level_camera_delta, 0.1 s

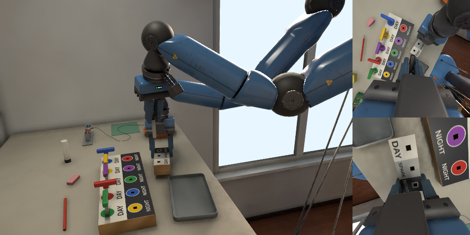R -66 411 824, 1 99 -13, -100 0 -5, 50. L -75 242 709, -14 95 29, 90 0 44, 15. Camera 450, -1 33 94, 100 4 0

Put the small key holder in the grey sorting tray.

R496469494500493500490 L500499500500500500485
